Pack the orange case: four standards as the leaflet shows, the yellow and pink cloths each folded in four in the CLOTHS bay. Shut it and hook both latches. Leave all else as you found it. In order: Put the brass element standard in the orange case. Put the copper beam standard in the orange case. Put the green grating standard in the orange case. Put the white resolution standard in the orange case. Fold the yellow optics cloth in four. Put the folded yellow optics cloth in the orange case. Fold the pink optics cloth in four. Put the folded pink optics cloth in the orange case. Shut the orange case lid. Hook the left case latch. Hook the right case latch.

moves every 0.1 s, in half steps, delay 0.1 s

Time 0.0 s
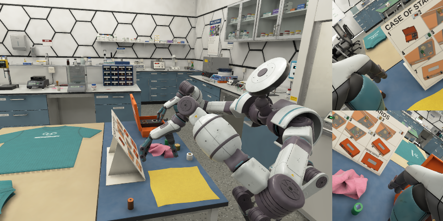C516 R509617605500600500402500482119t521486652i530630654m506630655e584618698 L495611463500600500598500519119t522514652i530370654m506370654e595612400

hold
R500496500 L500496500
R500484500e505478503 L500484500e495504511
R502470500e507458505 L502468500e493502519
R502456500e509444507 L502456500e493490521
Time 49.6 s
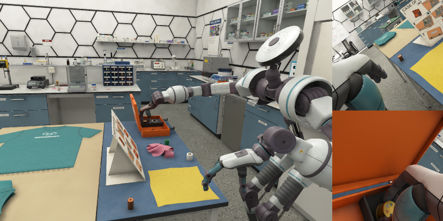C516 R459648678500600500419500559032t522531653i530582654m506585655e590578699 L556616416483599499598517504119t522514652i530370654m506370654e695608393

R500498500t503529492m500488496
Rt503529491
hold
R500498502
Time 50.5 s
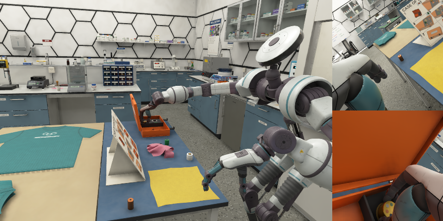C516 R459648678500600500419500559032t522531653i530582654m505584655e590578699 L556616416483599499598517504119t522514652i530370654m506370654e695608393

hold
Rm500501500
Rt500500499i500501500m500501500
Rt500499500i500503500m500503500
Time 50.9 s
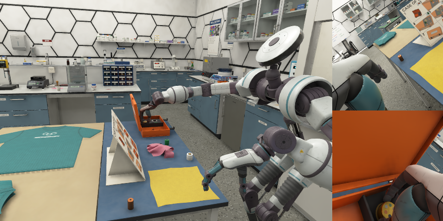C516 R459648678500600500419500559036t523528653i530584655m505586655e590578699 L556616416483599499598517504119t522514652i530370654m506370654e695608393

Rt499495500i500507500m500507500
Rt499493500i500508500m500507500
Rt499495500i500505500
Rt499499500m501501500
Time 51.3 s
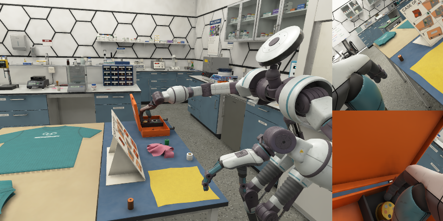C516 R459648678500600500419500559049t521523653i530593655m505593655e590578700 L556616416483599499598517504119t522514652i530370654m506370654e695608393

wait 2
R500492498
R500478500
R500456500
R502438500
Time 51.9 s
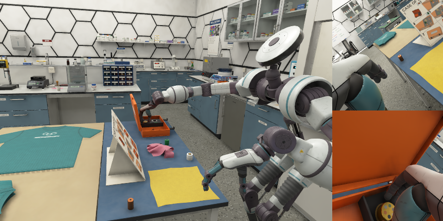C516 R459645678500600500419500559049t521523653i530593655m506593655e590577700 L556616416483599499598517504119t522514652i530370654m506370654e695608393

R510426482500494500500
R519424463500486500500
R533450433500476500500
R544484411500468500500e525484517
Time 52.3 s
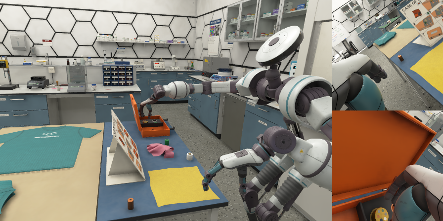C516 R461632675499600500417499555049t521523653i530593655m506593655e592574702 L556616416483599499598517504119t522514652i530370654m506370654e695608393

R550512396500464498500e520488513
R550514394500464498500
R550514394498464498500
R545510391498464498500
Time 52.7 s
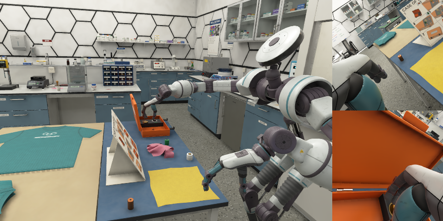C516 R471631656499600501406499535049t521523653i530593655m506593655e596571705 L556616416483599500598517504119t522514652i530370654m506370654e695608393

R537508388498464498500
R524506383498466498500
R514504383498468498500e467516478
R507500382500470500500e458518472
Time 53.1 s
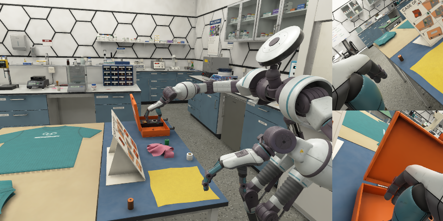C516 R479633630500600500400500508049t521523653i530593655m506593655e593575702 L556616416483599499598517504119t522514652i530370654m506370654e695608393

R504496382500472500500e453522466
R504500382500472500500e450526463
R504498382498472500500
R504498382498472500500
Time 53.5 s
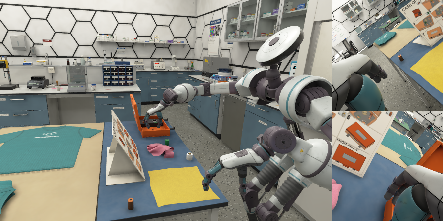C516 R481633606500600501401500487049t521523653i530593655m506593655e583579694 L556616416483599499598517504119t522514652i530370654m506370654e695608393

R504496382500472498500
R504498384500472498500e444522447
R504496382498470500500e446518445
R504496382498470500500e447518443
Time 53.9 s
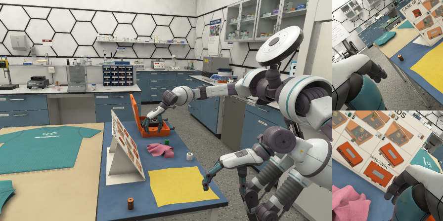C516 R482632582500600500405500468049t521523653i530593655m506593655e572584684 L556616416483599499598517504119t522514652i530370654m506370654e695608393

R504498382500472500500e447518439
R502498385500472500500e446516433
R504498382498472500500e448516431
R504498382498472500500e449514428
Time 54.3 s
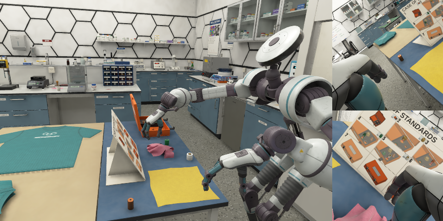C516 R483631562500600501413500451049t521523653i530593655m506593655e564587673 L556616416483599499598517504119t522514652i530370654m506370654e695608393

R504498384500472500500e451512424
R504494384500472500500e452510420
R504498382500472500500e454508418
R504498382498472500500e458506415
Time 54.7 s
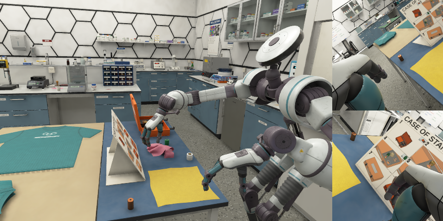C516 R484631535501600500426501433049t521523653i530593655m506593655e551590653 L556616416483599499598517504119t522514652i530370654m506370654e695608393

R504496382498472502500e459502411
R504496382498472502500
R504498384500472500500
R500498385500474500500
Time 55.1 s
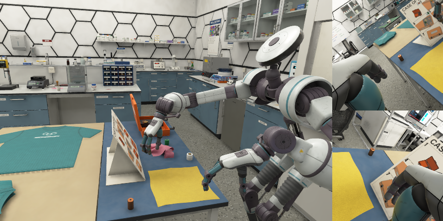C516 R485630514500600500439500421049t521523653i530593655m506593655e545590639 L556616416483599499598517504119t522514652i530370654m506370654e695608393

R494500384498480500500e471496397
R486502385498486500500e475492392
R474504387e480492390
R466508388498502502500e486494385
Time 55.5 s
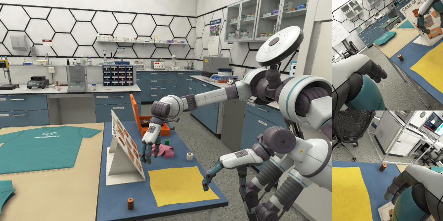C516 R484630490501600500451501413049t521523653i530593655m506593655e540589617 L556616416483599499598517504119t522514652i530370654m506370654e695608393

R460510391498508502500e491492382
R459510393500510502500e499488379
R457510393500510502500e504484374
R457512393498510502500e510480369
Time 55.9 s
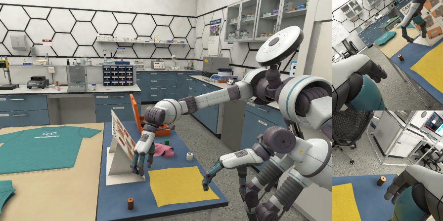C516 R476632464501600501448501414049t521523653i530593655m506593655e539586585 L556616416483599499598517504119t522514652i530370654m506370654e695608393

R457512395498510502500e514466371
R460512401499510504500e517446374
R464508418499508504500e518442384
R471504437499508504500e523454404
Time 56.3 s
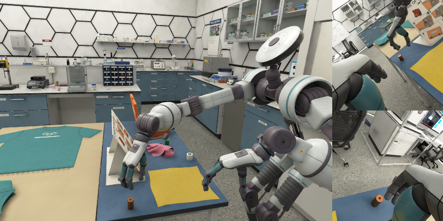C516 R469635443501600500443501418049t521523653i530593655m506593655e543576559 L556616416483599499598517504119t522514652i530370654m506370654e695608393

R481502466e516476441
R492502487
hold
hold
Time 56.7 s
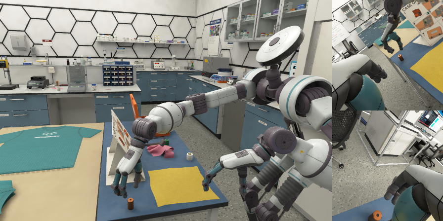C516 R466635436500600500441500419049t521523653i530593655m506593655e545573551 L556616416483599499598517504119t522514652i530370654m506370654e695608393

hold
hold
hold
hold
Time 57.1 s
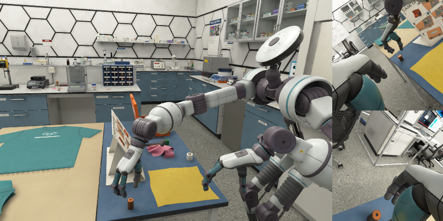C516 R466635437500600500441500419049t521523653i530593655m506593655e545573552 L556616416483599499598517504119t522514652i530370654m506370654e695608393

hold
R505520495t500503500i500497500m500496500
R511540492t500505500i500495500m500494500
R511560492i500495500
R504562497t500504500i500496500
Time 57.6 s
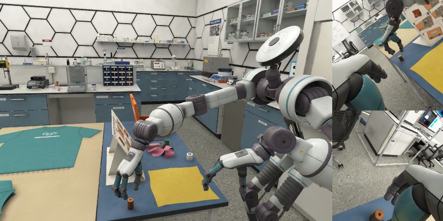C516 R467639436500600500441500419043t521526653i530590655m506589655e546576551 L556616416483599499598517504119t522514652i530370654m506370654e695608393

R502554498t500503500m500498500
R502538500t501512497i500492498m500495498
R500518500t500501500i500499500m500500499
Ri500502501m500501500
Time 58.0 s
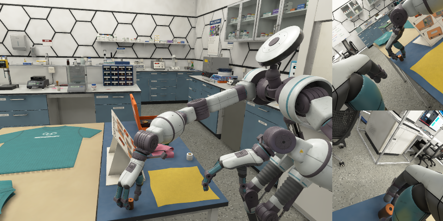C516 R468650436500600500441500419032t522532652i530584654m506585654e549581548 L556616416483599499598517504119t522514652i530370654m506370654e695608393

Ri500504501
hold
R500500500
hold
Rt500503500i500496500m500497500
Rt500507500i500493500m500493500
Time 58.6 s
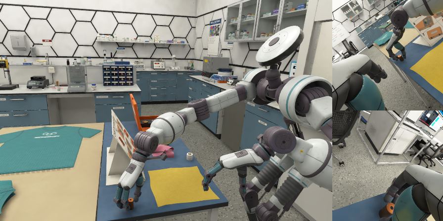C516 R467651436500600500441500419034t521531653i530585655m506585654e549581548 L556616416483599499598517504119t522514652i530370654m506370654e695608393

Rt500510500i500490500m500491500
Rt500509500i500495500m500495500
Rt500503500i500495500m500495500
Rt501504499i500496499m500499500
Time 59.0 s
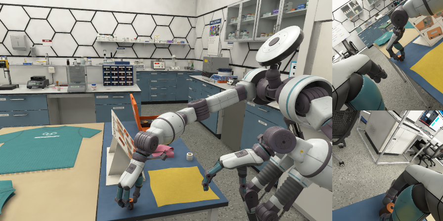C516 R467650436500600500441499419019t521539653i530578655m506578655e549581548 L556616416483599499598517504119t522514652i530370654m506370654e695608393

Rt502517494i500487495m500494497
Rt503524492i499484494m500493497
R500492500m500493497
R500480500t502523492i499484495m500492497
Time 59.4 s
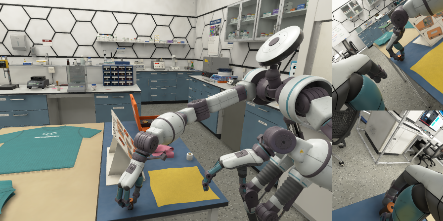C516 R467651436500600500441500419015t521540653i530575654m506576654e549581548 L556616416483599499598517504119t522514652i530370654m506370654e695608393

R500458500t503525491i500483494m501491497
R502440502i500482494e482466519
R506422515t503528490i499481493m501491496
R516412538t504531488i499479492m501489495e459454579
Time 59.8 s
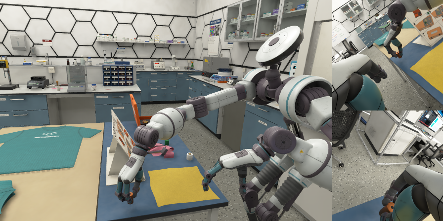C516 R468642436499600500441499419014t521541653i531575654m506576654e547578551 L556616416483598500598517504119t522514652i530370654m506370654e695608393

R525426565t504532487e454462614
R537452588t504530488i499480492e458478633
R545482603i498481492e467498640
R543492607t504528489i498482493e480504640
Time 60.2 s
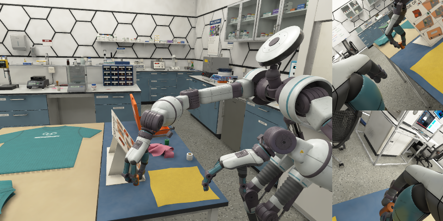C516 R474629452499600499441499419014t521541653i531574654m506576654e536571578 L556616416482598500598518504119t522514652i530370654m506370654e695608393

R542500609e489506633
R534500610t504526490i499483493m500490496e495502624
R524500612e500500615
R514502615t504525491i499484494m500491496e506502610
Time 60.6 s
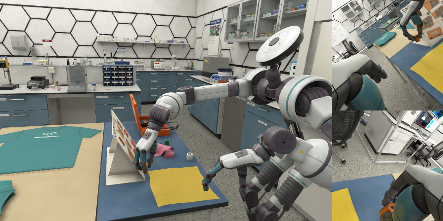C516 R481629474499600499441499419014t521541652i531574654m505576654e534571604 L556616416483598500598517504119t522514652i530370654m506370654e695608393

R506502616e511502609
R500500617e517500605
R498500615e520496600
R498500615
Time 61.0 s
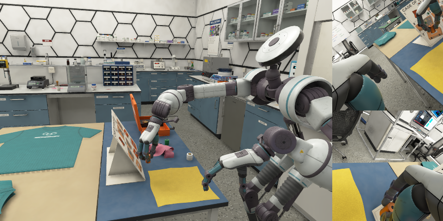C516 R481629495499600499441499419013t521541652i531574654m505576654e536572621 L556616416483598500598517504119t522514652i530370654m506370654e695608393

R498502615
R498500615
R498498615e535492592
R498498615e539488589
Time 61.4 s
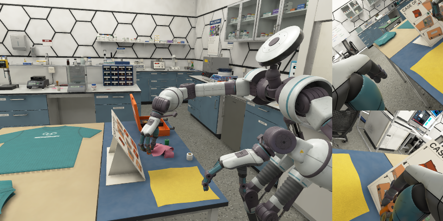C516 R481629518499600499441499419013t521541652i531574654m505576654e542572642 L556616416483598500598517504119t522514652i530370654m506370654e695608393

R498498615e543490587
R498500613e546494582
R498502613e547494578
R498500613e549492576
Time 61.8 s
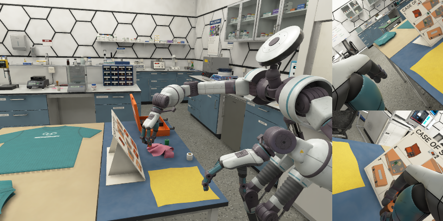C516 R480629541499600499441499419013t521541652i531574654m505576654e550570660 L556616416483598500598517504119t522514652i530370654m506370654e695608393

R498500615e551492572
R498498613e552490567
R498496613e553490563
R500500613e553492559
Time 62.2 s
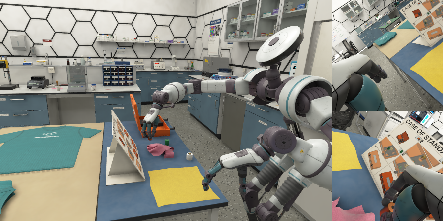C516 R479629565500600499441499419013t521541652i531574654m505576654e561569676 L556616416483598500598517504119t522514652i530370654m506370654e695608393

R500500613e555492557
R498500613e554490553
R498498615e553490549
R500500615e553490545
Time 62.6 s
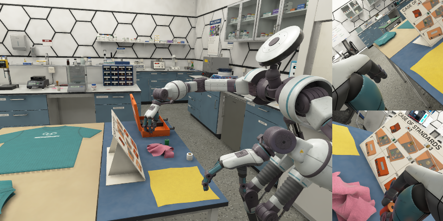C516 R478629591500600499441499419013t521541652i531574654m505576654e575566690 L556616416483598500598517504119t522514652i530370654m506370654e695608393

R498500613t504524491i498484494m502490496e548488540
R496498614
R494500614
R488498613t504525491
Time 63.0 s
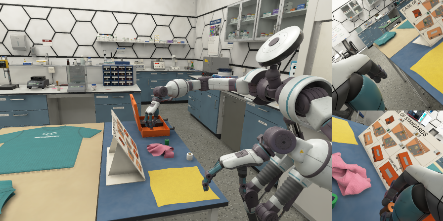C516 R477629614500600499441499419013t521541652i531574654m506576654e584565698 L556616416483598500598517504119t522514652i530370654m506370654e695608393

R483500611
R477500610502500500500
R473500611e513492508
R471498611
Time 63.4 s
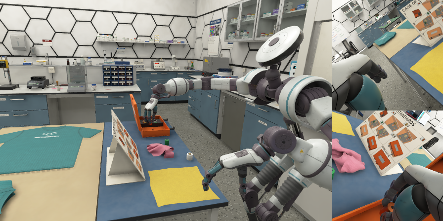C516 R473629637500600499441499419013t521541652i531574654m506576654e589565701 L556616416483598500598517504119t522514652i530370654m506370654e695608393

R471498611
R475502609
R473500609
R473498609e487500492
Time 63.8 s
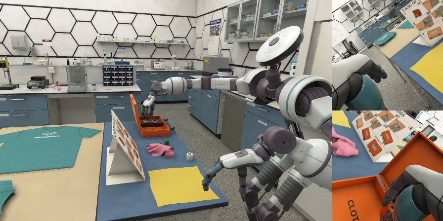C516 R467629659500600499441499419013t521541652i531574654m506576654e589565701 L556616416483598499598517504119t522514652i530370654m506370654e695608393

R473500609e478498487
R471498611e471500482
R471502609e460508473
R473510607e453510466
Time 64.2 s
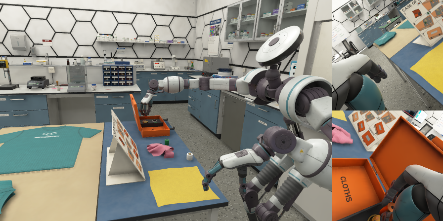C516 R461629679500600499441499419013t521541652i531574654m506576654e585565699 L556616416483599499598517504119t522514652i530370654m506370654e695608393

R478526590e454512464
R484546561e461518467
R490554532e472522474
R495548511e486518484
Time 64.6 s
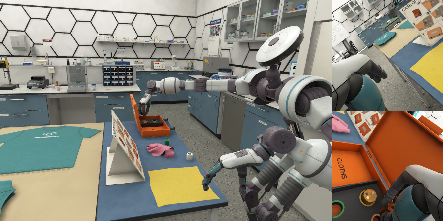C516 R457635695500600499441499419013t521541652i531574654m506576654e576568692 L556616416483599499598517504119t522514652i530370654m506370654e695608393

R498528502
R502512500
hold
hold
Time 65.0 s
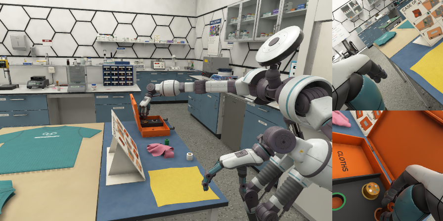C516 R457641696500600500441500419013t521541652i531574654m506576654e574571689 L556616416483599499598517504119t522514652i530370654m506370654e695608393

Rt505525491m501489495
R500502498
R500504498
R502508498
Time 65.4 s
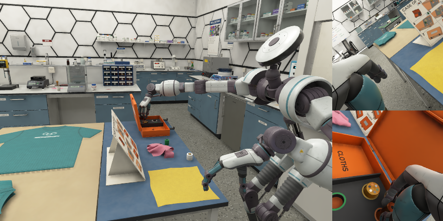C516 R457641696500600500441500419013t522541653i531574654m506576654e574571689 L556616416483599499598517504119t522514652i530370654m506370654e695608393

R502508498
R502510498
R500508498
R500510498
